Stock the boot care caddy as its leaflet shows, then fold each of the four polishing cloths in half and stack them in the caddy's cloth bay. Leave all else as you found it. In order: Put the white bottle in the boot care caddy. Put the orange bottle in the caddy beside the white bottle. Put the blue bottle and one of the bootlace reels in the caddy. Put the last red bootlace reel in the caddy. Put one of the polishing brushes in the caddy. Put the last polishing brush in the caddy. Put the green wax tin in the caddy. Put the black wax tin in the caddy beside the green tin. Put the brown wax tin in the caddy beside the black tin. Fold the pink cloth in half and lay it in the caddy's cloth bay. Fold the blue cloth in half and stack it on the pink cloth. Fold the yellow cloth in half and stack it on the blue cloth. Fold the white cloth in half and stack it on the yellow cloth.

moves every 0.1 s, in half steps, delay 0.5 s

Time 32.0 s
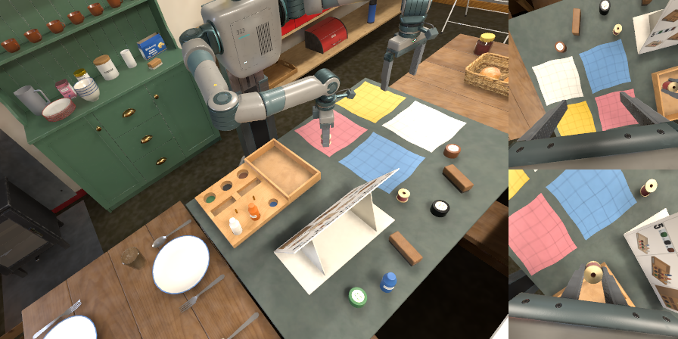C549 R536703450500600500490500400037e454629427 L606667478500600500413500451128e627611559

B532497438
B537496430
B539496424
B541495420
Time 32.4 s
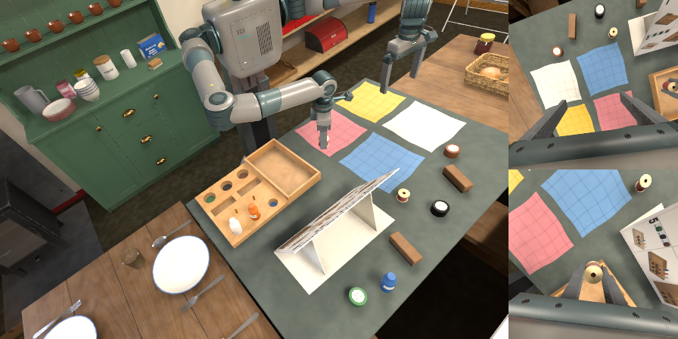C549 R531703443499600500485499401037e446629423 L603666467500600500410500456128e628611542

B542495418
R497496503500500498500 B542495418
B541495420
B538495424
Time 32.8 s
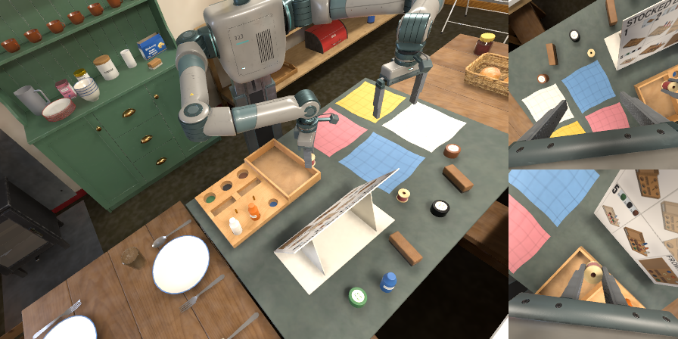C549 R511703419499600500467500406037e423629416 L586667430500600500404500473128e624611498

B535496431
B531497440
B526498450
R501498504 B520498461
